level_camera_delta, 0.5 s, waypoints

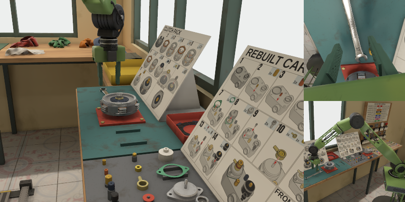R -150 288 1004, 0 100 0, 91 0 41, 54. Base. Camera 1154, 1 33 94, 100 -4 0

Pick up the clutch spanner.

R498498505501500500500 B500500500
